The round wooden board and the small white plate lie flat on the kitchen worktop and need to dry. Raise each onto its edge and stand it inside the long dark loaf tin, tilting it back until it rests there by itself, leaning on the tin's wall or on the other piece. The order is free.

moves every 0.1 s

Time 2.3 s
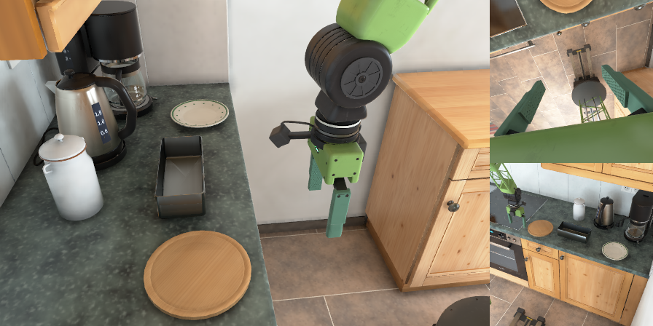C536 R531611369500600500488500599104e593451382

hold
B495500500
B484500500
B469500500
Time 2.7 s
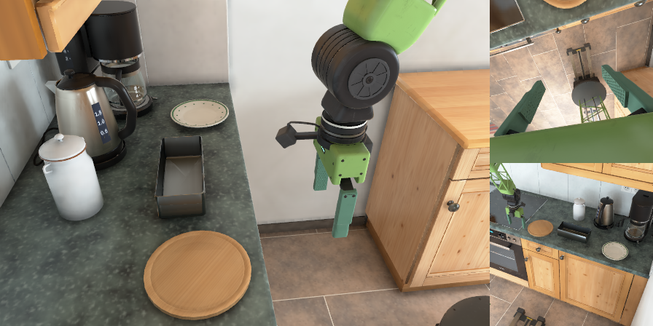C536 R534612370500600500488500599104e596451383

B457500501
B452499501
B454499501
B462500500
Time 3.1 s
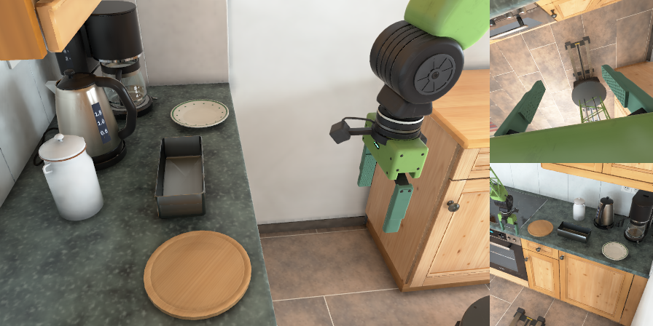C536 R556611372500600500488500599104e615451385

B474500500
hold
hold
hold
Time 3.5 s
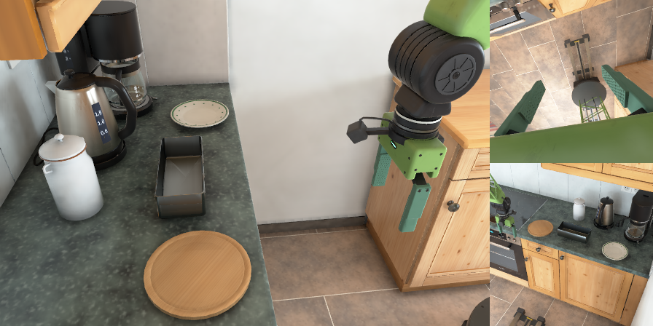C536 R560612373500600500488500599104e622451386

hold
hold
hold
R485504501500501502500
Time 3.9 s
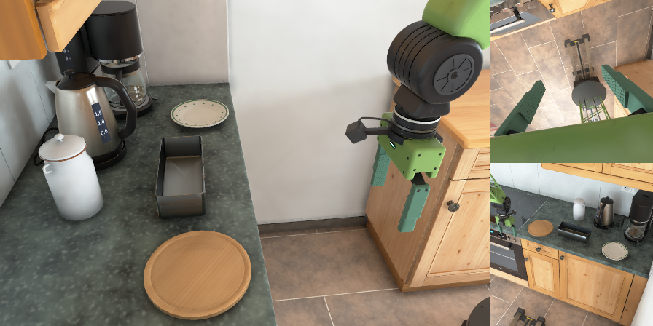C536 R560611373500600500488500599104e622451386

R469509501501503504500
R456514502501504505500
R450516502501504507500
R446516503501505508500
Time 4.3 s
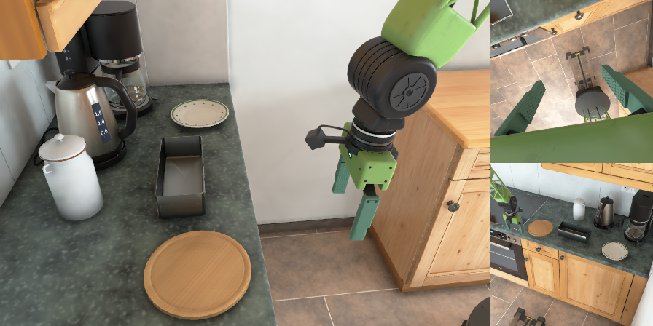C536 R540618373491600502495498600104e613459385

R445517503501505508500
R445517503500504508500
R445516503500504509500
R445516503501505509500
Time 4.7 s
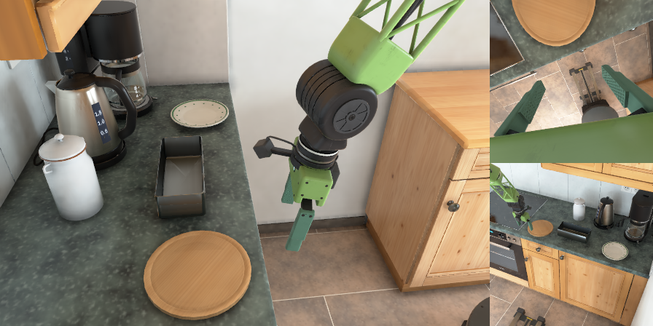C536 R516625374480598503502497600104e601471385

R445516503501505509500
R445516503500505509500
R445515503500504509500
R445515502500504509500
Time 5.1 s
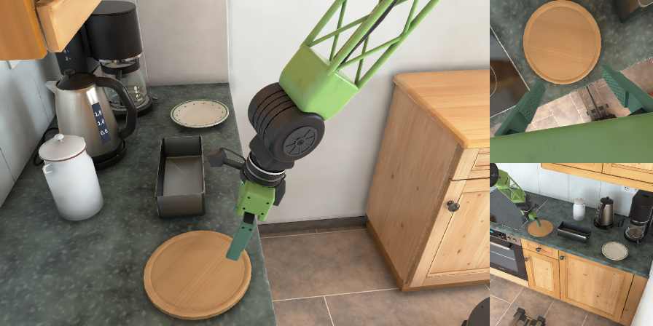C536 R491632375469595506509497600104e590485385

R444516502500505509500
R444516503500505509500
R446515504500504509500
R455512503500503508500
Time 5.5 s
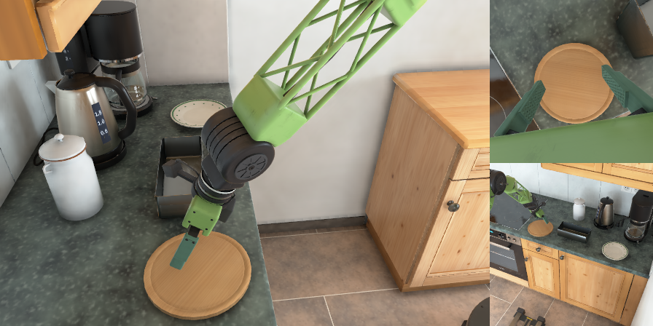C536 R468639376459591508516499599104e579501385

R466509502500503506500
R481504501500502504500
R493501501
hold
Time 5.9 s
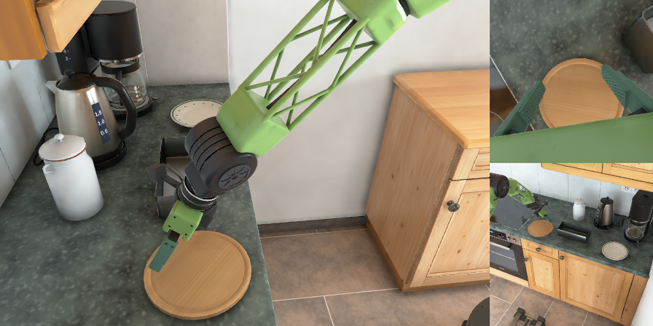C536 R461641377455589509519500598104e576508385

hold
hold
hold
R486505502
R473512504
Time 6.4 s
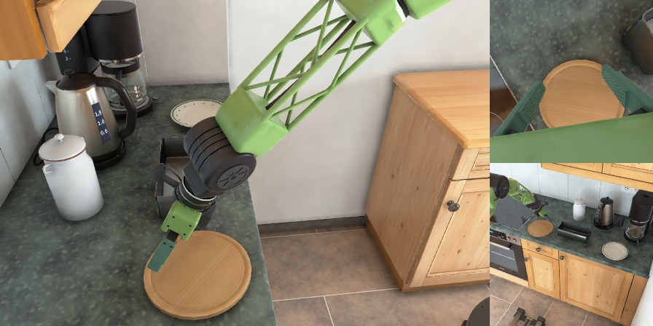C536 R459641377454589509519500598104e575511385

R468521505
R471523504
R484525502
R499524500
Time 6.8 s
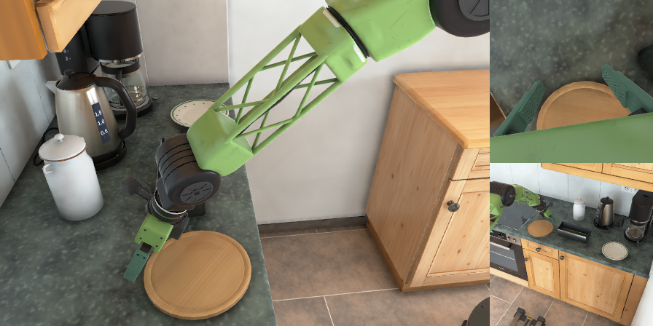C536 R447650379455589509519500598104e568526386

R512512497
R519503496
R528499495
R534500493
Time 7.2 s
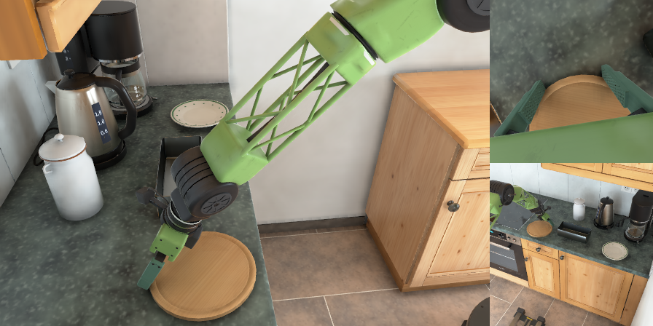C536 R455655377454588509518500598104e570522385

R538501492
R538501493
R536501494
R532499495500500499500
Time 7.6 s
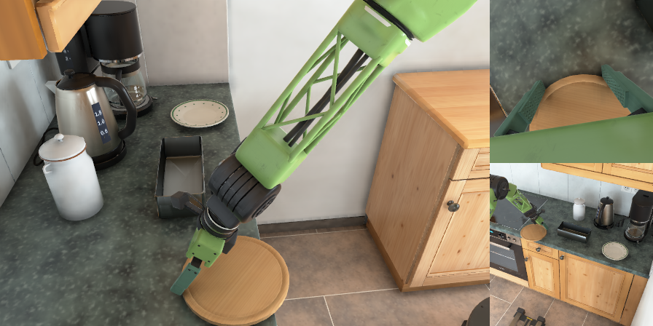C536 R471654374454588509518500598104e575511382

R520489497504499501500
R508479501509499502490
R507478501511499503494
R511482502512499503500
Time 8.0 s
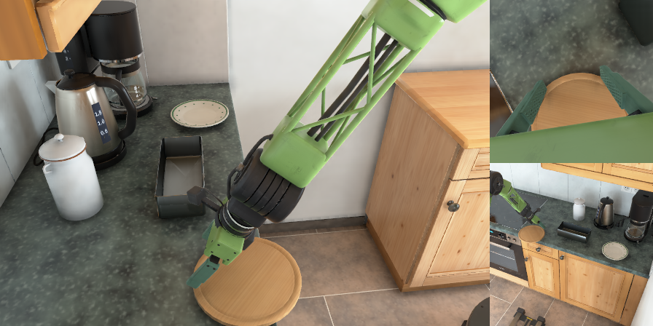C536 R477648374451586516517492598098e580503378

R516484501513499504500
R519484499516499505494
R523484499518499505488
R524486498518498505500
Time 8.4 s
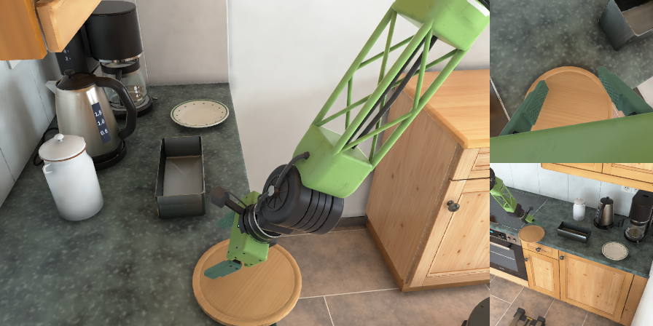C536 R484641374445577532516472595091e585498369

R524486499517497506494
R524488498517497506500
R525492497518496505494
R524496497518495504500
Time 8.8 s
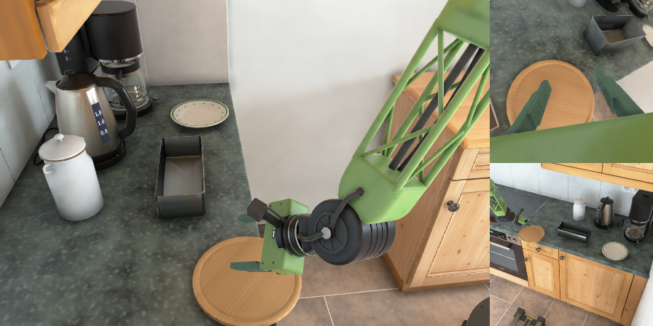C536 R497635373436559549514447584074e589495360

R524498497517494504494
R523501496517493504500
R522503495517492504494
R522505495516491503500
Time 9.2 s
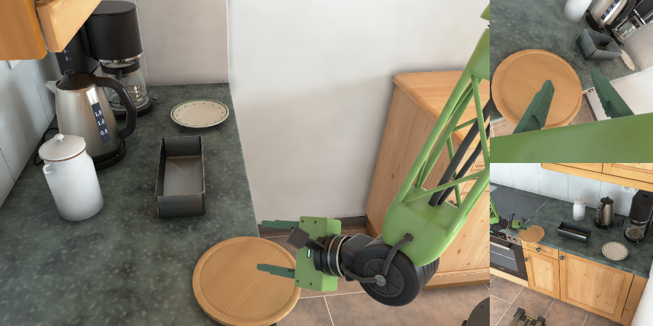C536 R507635371427542554509428569062e590500352

R522507495516491503495
R521509494516490503500
R520511493515490502495
R520511495515490502500
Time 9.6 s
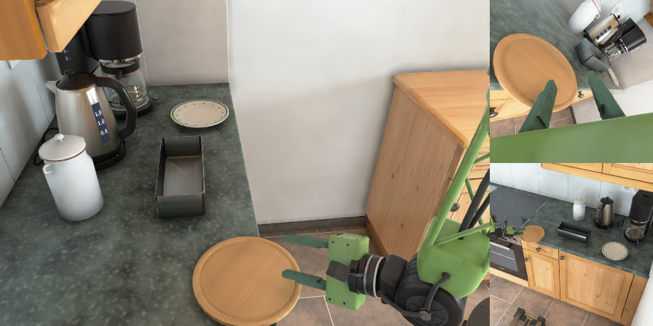C536 R516638368417527550503414551051e587508345

R520511494515489502495
R520512493515489502500
R519512493515490502496
R516515494515490502500
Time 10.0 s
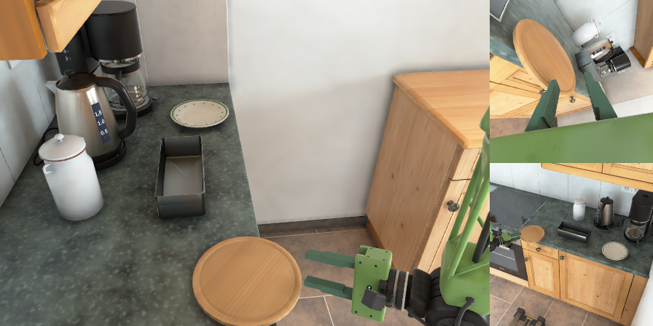C536 R525643365409514540499405531042e584519341

R512516495515489503500
R507519496515489503500
R504521496515490502500
R501519497512491502500
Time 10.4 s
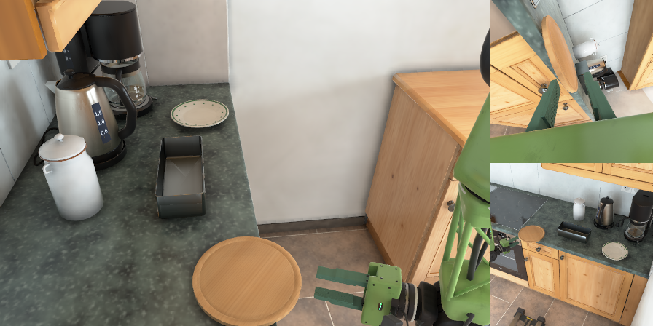C536 R529652363404503527499400508042e578535341

R499514499508493502497
R498507500504497501500
hold
hold
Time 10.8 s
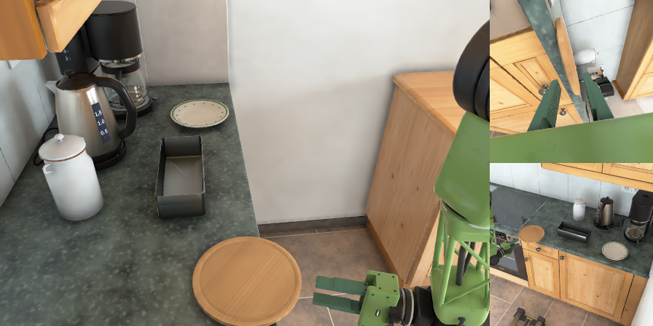C536 R529655363402500521500400500039e575541343

hold
hold
hold
R489500503
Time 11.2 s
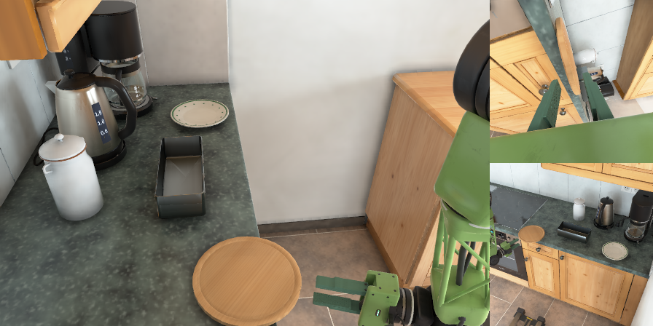C536 R528655363402500521500400500039e575541343

R477500505
R472500506
R473500506
R474500507
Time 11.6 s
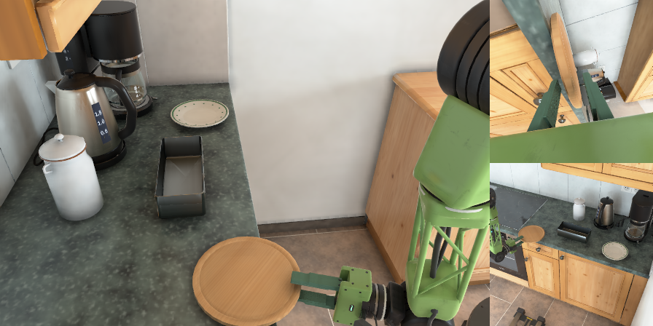C536 R517655365402500521501400500039e573540349

R476500506
R486500503
hold
hold
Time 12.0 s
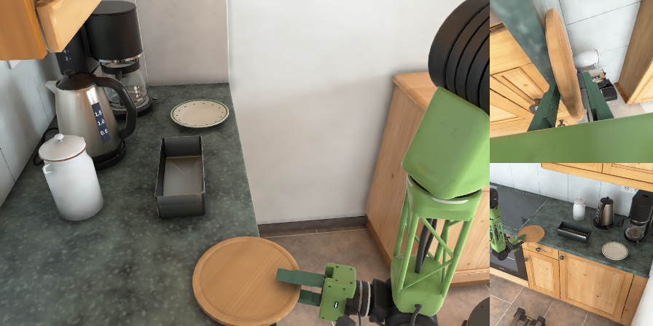C536 R511655367402500521500400500039e571540353

R500500500500500500461
hold
hold
hold
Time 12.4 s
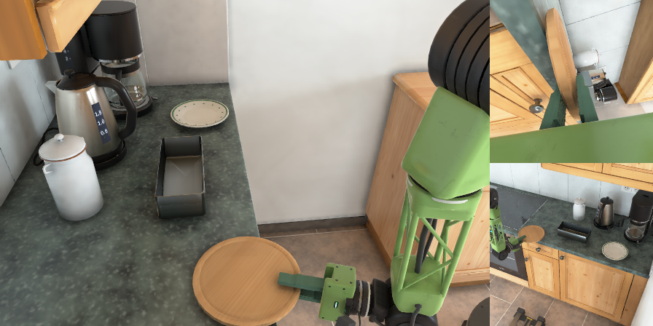C536 R511655367402500521501400500018e571540353

hold
hold
hold
hold
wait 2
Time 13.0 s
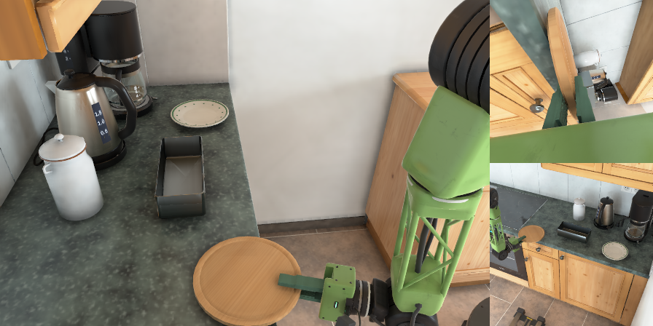C536 R511655367402500521500400501013e572540353

hold
hold
R499484499498502501500
R499469499494504501500
R499459498490507502500
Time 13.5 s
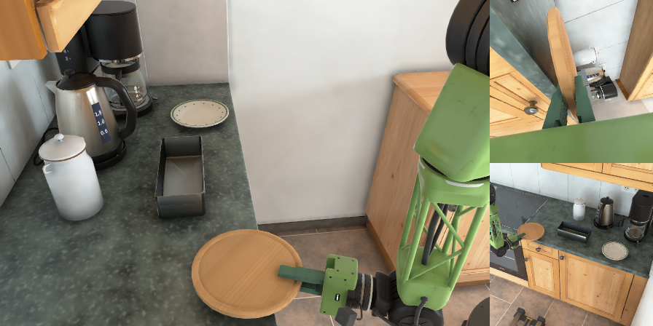C536 R511647367403502525500400507013e574532352

R498458498487510503500
R497462498486511503500
R497468498486511503500
R496473499486512502500
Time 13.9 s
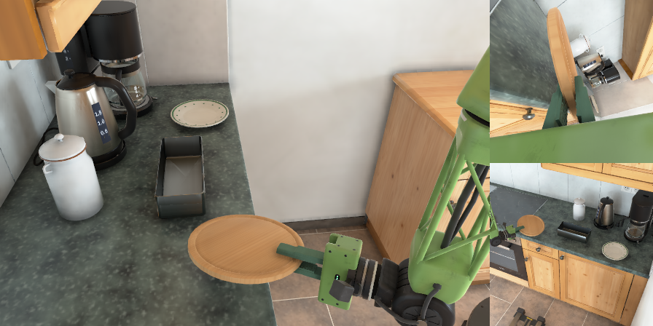C536 R509632366409506541506404528013e583515348

R496474500486512502500
R495476501487512503500
R494478502487512503500
R493479503487512502500
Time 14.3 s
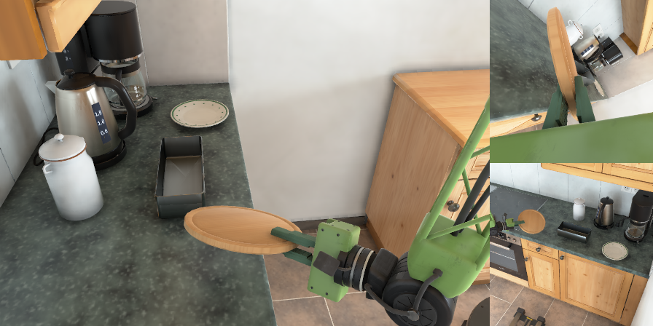C536 R507622367418515555515412546013e590503346

R493480504487512502500
R491482505487512503500
R490484507488512503500
R489484510488512502500
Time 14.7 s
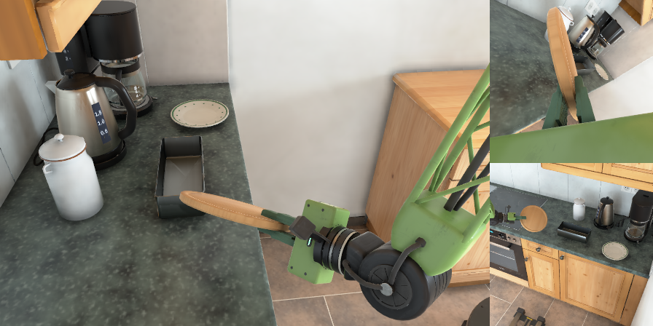C536 R503614370429525566528424558013e594495348

R488485511488513502500
R487486513489513503500
R486487515489513503500
R485488517489513503500
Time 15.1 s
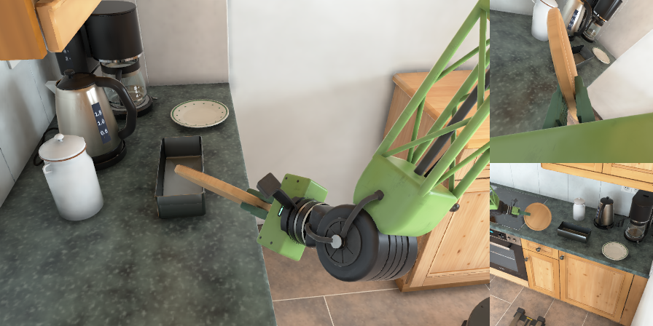C536 R497609376443537574543436564013e594491353

R483488518490514503500
R481490521490514503500
R480491524491514504500
R478492527492514505500
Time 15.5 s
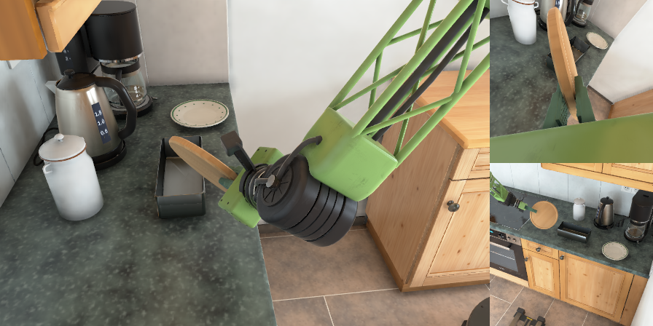C536 R490605384457546578557447563013e591491361

R476494529492514505500
R474494533492514505500
R473494536492515505500
R471496538493515506500
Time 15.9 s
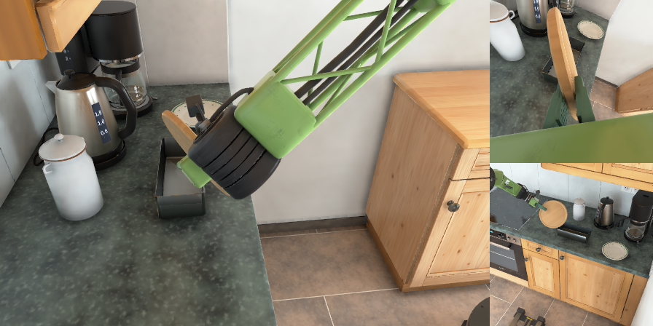C536 R477603400474556579576461552013e584498371

R470496539494515508500
R470497540495514509500
R471498541496514509500
R473499539497514510500
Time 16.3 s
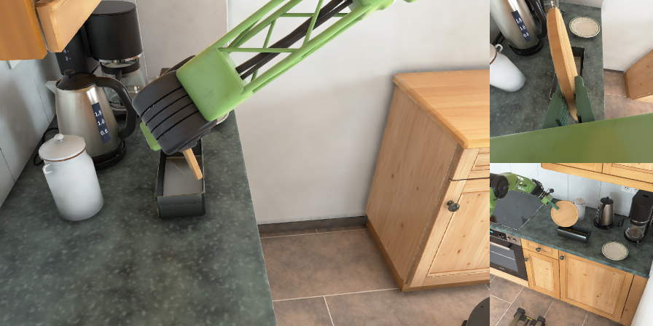C536 R465602416484560579589474538013e575509383

R475499535497513512500
R478499531498512513500
R481500528498512512500
R485500521499510511500
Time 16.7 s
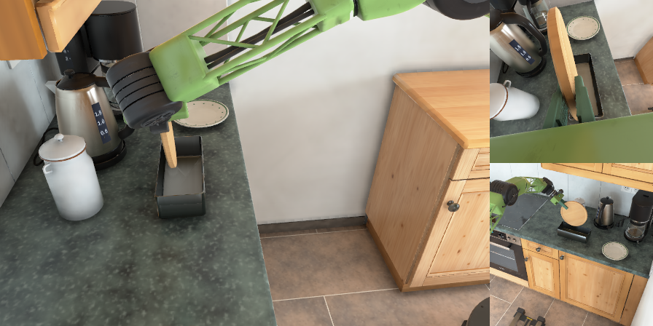C536 R454602432490562578598495517013e569521392

R490500515499507509500
R495498508500504505500
hold
hold
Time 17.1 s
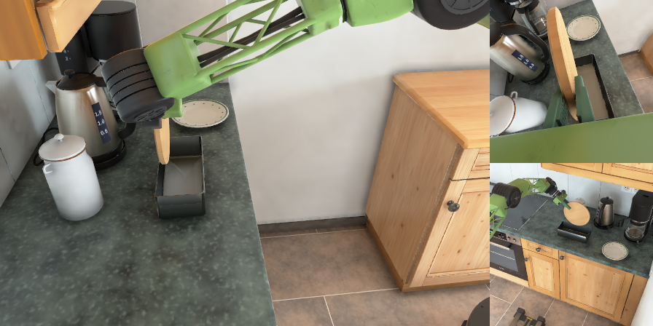C536 R452602435490562578599501512013e567525395

hold
R499510500500500500500
R498522500500500499500
R497528499500500499500
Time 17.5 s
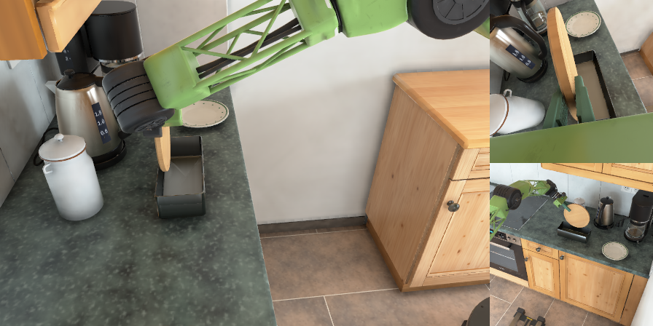C536 R451609435490562578599500512013e566528395

R497528499
R497527499500500499500
R496525499500500498500
R495519499501500497500
